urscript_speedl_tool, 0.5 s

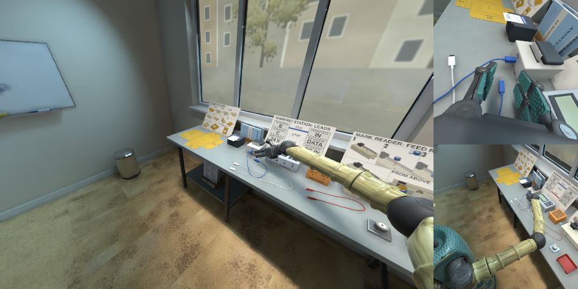R 306 536 865, -40 58 71, 87 0 49, 46. Base. Camera 622, 0 48 88, 100 0 0

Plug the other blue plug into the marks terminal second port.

speedl(in_tool([-0.021, 0.012, -0.007, 0.41, 0.00, -0.28]), a=5)
rq_move(150)
set_base([0.000, 0.000, 0.000])
